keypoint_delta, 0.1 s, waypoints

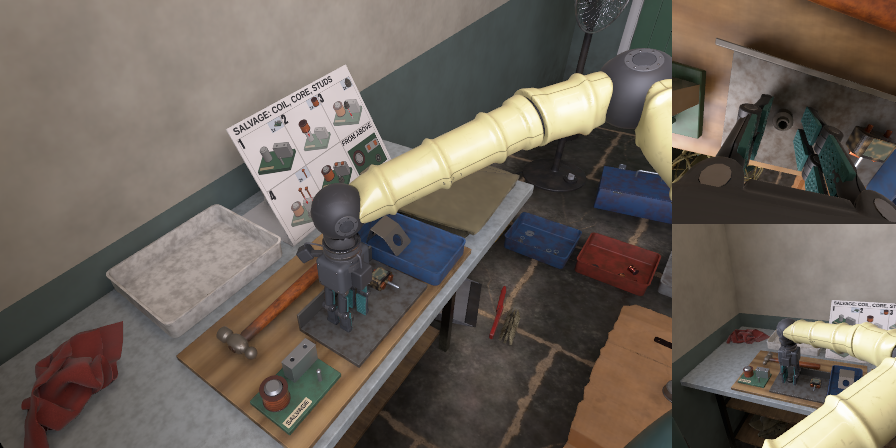R -30 670 582, 0 100 0, 63 0 78, 38. Camera 718, -5 62 78, 100 8 0

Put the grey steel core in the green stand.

R500503500500500500500500500
